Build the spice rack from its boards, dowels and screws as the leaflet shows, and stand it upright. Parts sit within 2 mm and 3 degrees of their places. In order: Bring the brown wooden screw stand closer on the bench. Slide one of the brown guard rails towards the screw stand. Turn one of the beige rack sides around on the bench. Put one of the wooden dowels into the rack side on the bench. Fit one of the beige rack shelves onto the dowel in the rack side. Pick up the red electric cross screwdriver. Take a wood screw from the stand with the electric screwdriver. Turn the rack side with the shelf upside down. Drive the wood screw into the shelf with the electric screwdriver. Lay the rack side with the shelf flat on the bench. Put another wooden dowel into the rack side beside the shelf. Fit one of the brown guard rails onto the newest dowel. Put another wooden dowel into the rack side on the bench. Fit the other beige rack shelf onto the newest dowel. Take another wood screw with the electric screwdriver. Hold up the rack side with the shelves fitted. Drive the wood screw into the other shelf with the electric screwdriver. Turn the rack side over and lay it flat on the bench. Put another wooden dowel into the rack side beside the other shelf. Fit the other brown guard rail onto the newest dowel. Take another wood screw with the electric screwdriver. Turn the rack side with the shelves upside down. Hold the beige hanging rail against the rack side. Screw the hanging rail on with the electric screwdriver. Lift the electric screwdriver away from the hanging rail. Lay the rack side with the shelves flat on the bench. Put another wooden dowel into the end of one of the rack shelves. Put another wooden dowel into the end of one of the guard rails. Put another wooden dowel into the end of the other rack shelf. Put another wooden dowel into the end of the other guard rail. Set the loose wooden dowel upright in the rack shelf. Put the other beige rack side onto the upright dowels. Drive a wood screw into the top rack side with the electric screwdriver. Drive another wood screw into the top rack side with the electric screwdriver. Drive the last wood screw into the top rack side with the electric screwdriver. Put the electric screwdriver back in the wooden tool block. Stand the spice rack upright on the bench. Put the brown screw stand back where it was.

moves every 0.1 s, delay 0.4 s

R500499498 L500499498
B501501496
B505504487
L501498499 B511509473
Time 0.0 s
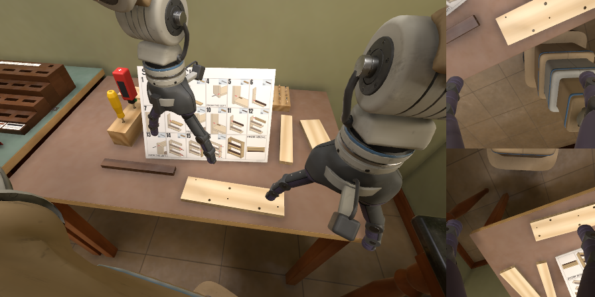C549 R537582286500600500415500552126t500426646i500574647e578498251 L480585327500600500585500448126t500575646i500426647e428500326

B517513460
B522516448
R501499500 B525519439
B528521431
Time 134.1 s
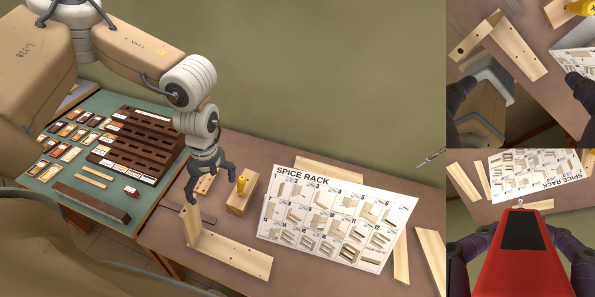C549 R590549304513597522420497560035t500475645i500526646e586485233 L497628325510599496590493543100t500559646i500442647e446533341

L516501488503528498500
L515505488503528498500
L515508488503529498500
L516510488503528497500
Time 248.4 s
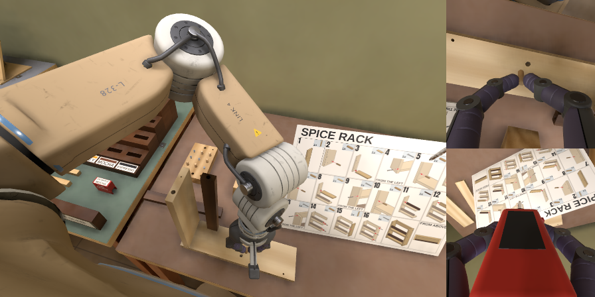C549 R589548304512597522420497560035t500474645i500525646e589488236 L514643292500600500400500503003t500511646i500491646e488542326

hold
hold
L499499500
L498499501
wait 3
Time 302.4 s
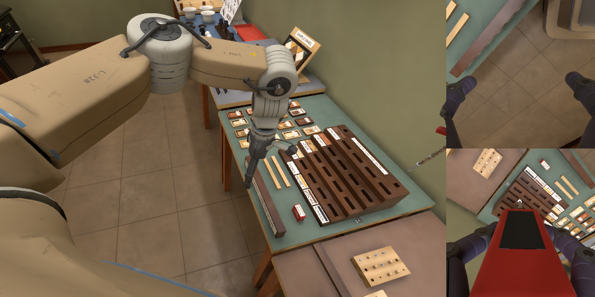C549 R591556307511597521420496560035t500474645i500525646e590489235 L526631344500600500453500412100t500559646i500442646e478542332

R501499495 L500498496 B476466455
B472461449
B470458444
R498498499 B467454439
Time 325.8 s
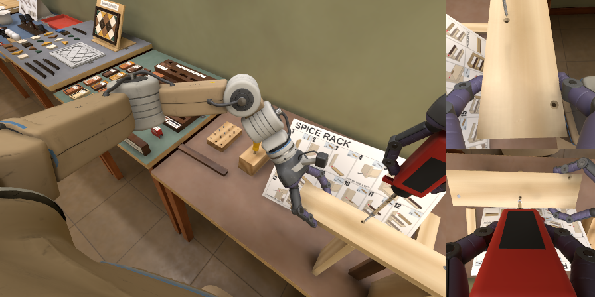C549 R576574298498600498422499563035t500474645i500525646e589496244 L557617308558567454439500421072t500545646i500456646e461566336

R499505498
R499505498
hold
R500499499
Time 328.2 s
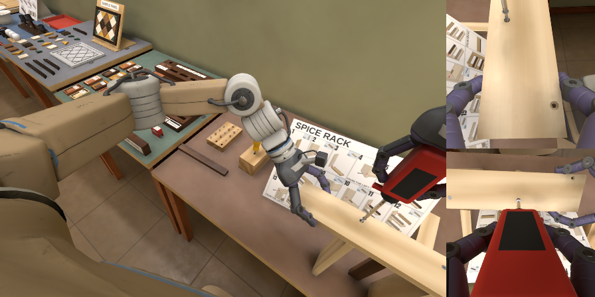C549 R575581299497600499422498562035t500473645i500524645e593500246 L557617309558567454438500421072t500545646i500456646e462566336

hold
hold
hold
R498506500
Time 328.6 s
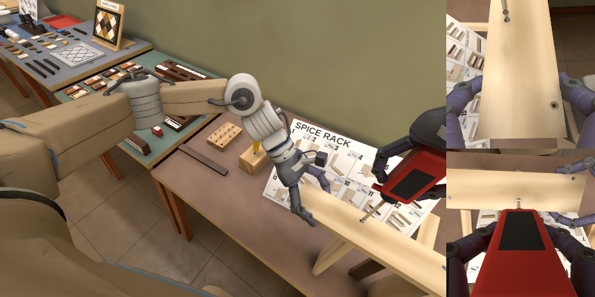C549 R575581299497600499422498562035t500473645i500524645e592500246 L557617309558567454438500421072t500545646i500456646e461566336

R498508500502500503500
R498509500
R498511500
hold
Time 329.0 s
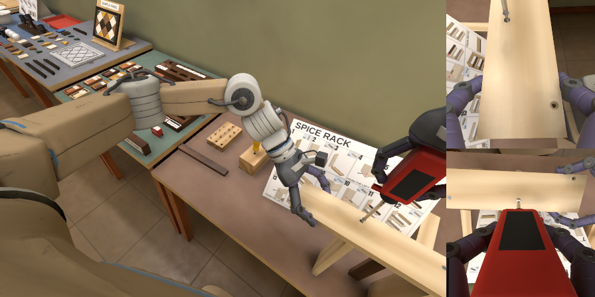C549 R575581299497600499422498562035t500473645i500524645e592500246 L556617309558567454438500421072t500545646i500456646e461566336

R498511501
hold
hold
R498511500502501504500
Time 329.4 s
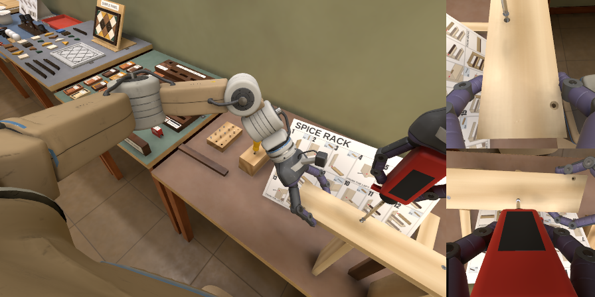C549 R575582299497600500421497562035t500473644i500524645e593500247 L557617309558567454438500421072t500545646i500456646e462566336

hold
hold
hold
R498511500
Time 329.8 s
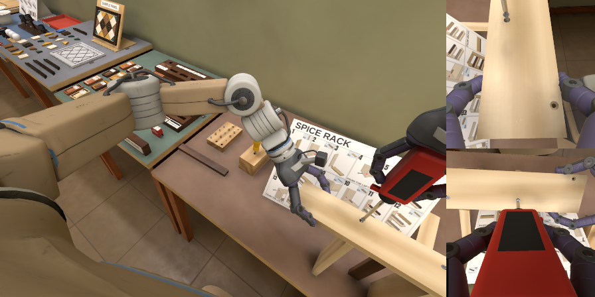C549 R575582300497600499421498562035t500473644i500524645e593501247 L557617309558567454438500421072t500545646i500456646e462566336

hold
hold
R498510500
hold
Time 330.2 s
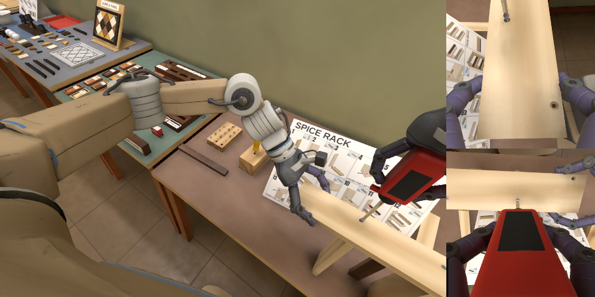C549 R575582300496600500422497562035t500472644i500523645e593501247 L556617309558567454438500421072t500545646i500456646e462566336

R497510500
R497510500503501504500
hold
R498510500
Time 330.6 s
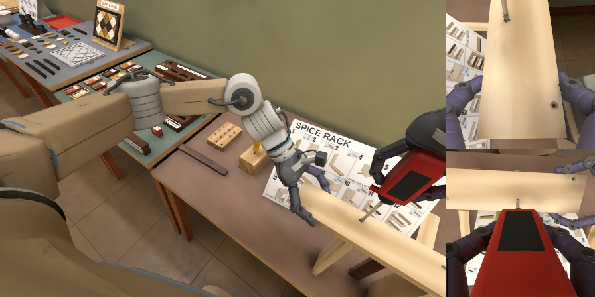C549 R575583300496600499422497562035t500472644i500523645e593501247 L556617309558567454438500421072t500545646i500456646e462566336

R498510501
R497510501
R497510501
hold
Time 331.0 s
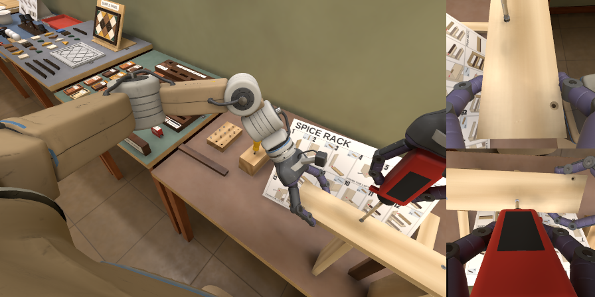C549 R575583300496600500422496562035t500472644i500523645e594501247 L556617309558567454438500421072t500545646i500456646e462566336

hold
hold
hold
hold
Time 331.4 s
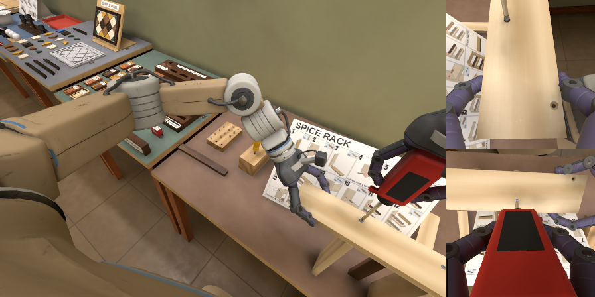C549 R575583300496600500422497562035t500472644i500523645e594502247 L556617309558567454438500421072t500545646i500456646e462566336

R497509500
hold
R498510501
R498511501
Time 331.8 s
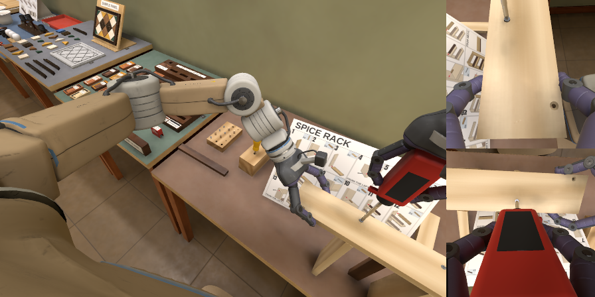C549 R575584300496600500422497562035t500472644i500523645e594502247 L556617309558567454438500421072t500545646i500456646e462566336

hold
R497511500
hold
hold
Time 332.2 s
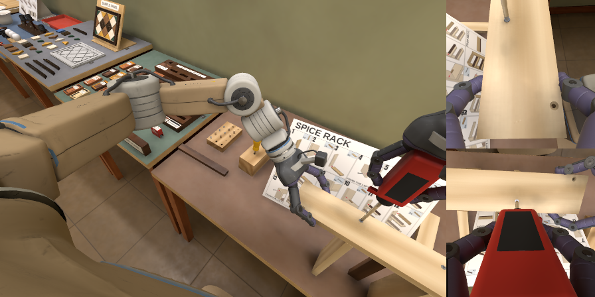C549 R575584300496600500421497562035t500472644i500523645e594502247 L556617309558567454438500421072t500545646i500456646e462566336

hold
R501507498501502502500
R504501496499502500500
R505487496500502499500
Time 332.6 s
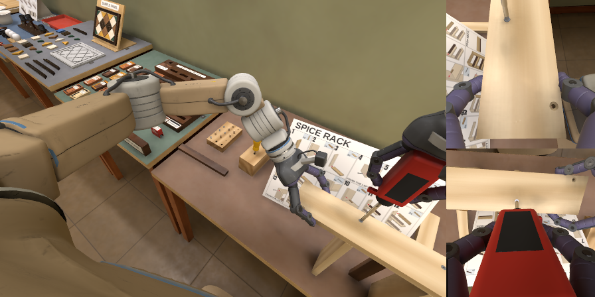C549 R575584300496600500421497561035t500472644i500523645e594502247 L556617309558567454438500422072t500545645i500456646e462566336

R506472499502502499500
R512462503506501498500t500540480i500448465e493480487
R518460507509500496500
R525459511511500493500
R528458513513499492500
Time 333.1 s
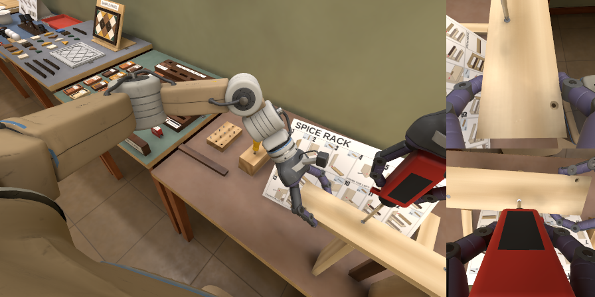C549 R576581299498600498421499561035t500473645i500524646e591498245 L557617308558567454438500422072t500545646i500456646e461566335

R524465511511499493500
R516476507507499495500 L498499500
R508487503504500497500 L492500504
R502495500 L485500510
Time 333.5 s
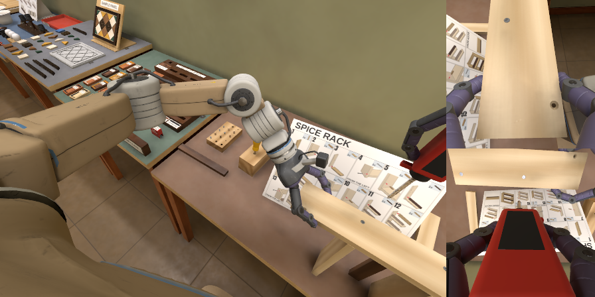C549 R585564303506599512421497561035t500473645i500524646e589490238 L557617308558567454438500421072t500545646i500456646e461566336

R499498499 L475497518
L466495524
L459494530
L455493534
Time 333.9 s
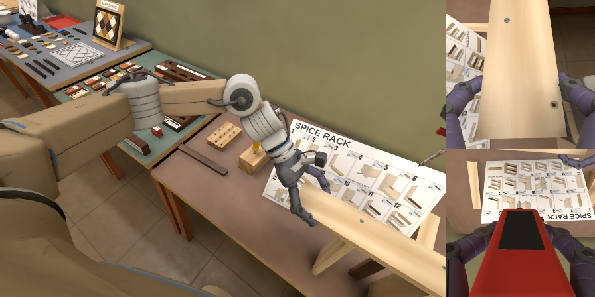C549 R592556307511597521420496560035t500473645i500524646e589488236 L555618309558567454439500421072t500545646i500456646e458566336

L453492535500500499500
L452492535e469485504
L453492535e473482502
L453492535499501500500e481483500
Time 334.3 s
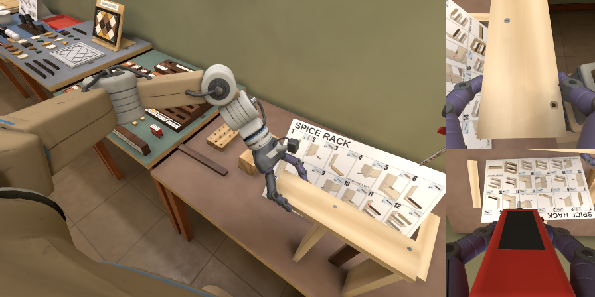C549 R592556307511597521420496560035t500473645i500524646e589488235 L540616321558567454439500421072t500545646i500456646e444564339

L453493534e487482501
L453493534500500500500
L455493533500500500500
L456493532e509475504
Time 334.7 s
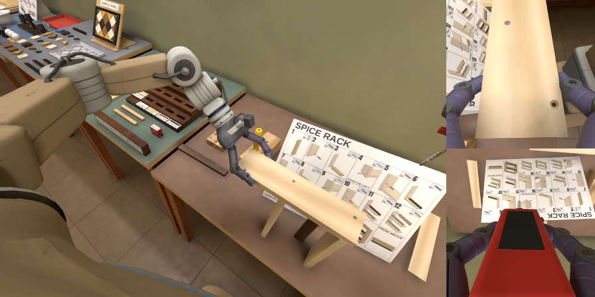C549 R592556307512597521420496560035t500473645i500524646e589488235 L520614337559566454439500421072t500545646i500456646e431557339

L461494528500500500500e514475505
L466494525500500500500e521478505
L476495517e522486504
L485494510e518492503
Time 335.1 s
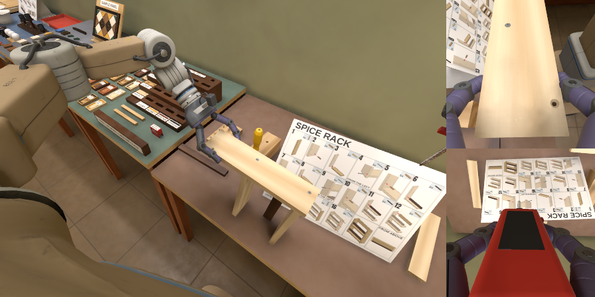C549 R592556307512597521420496560035t500473645i500524646e589488235 L501612352560565453438500421072t500545646i500456646e428549340

L499493498e508497501
R500498497 L511489488e496498499
L521485480e487499498
L526482476e486501497
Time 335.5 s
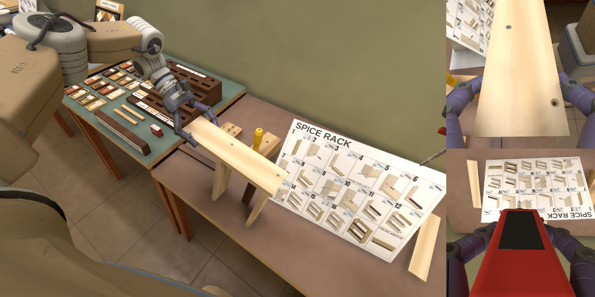C549 R592556307512597521420496560035t500473645i500524646e589488235 L488610363560564453438500421072t500545646i500456646e434542341

L531480473
L533482472
L534484471
L533486472
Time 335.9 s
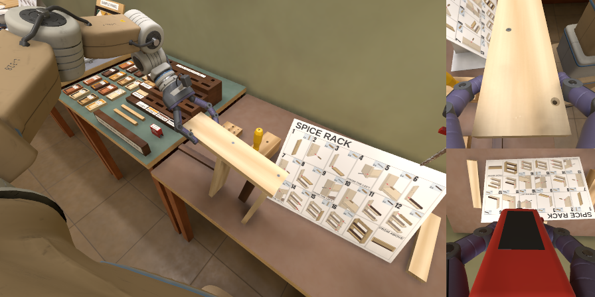C549 R592555307512597521420496560035t500473645i500524646e590488235 L493605358560565453438500421072t500545646i500456646e428542340

L521492481
hold
L500499497
hold
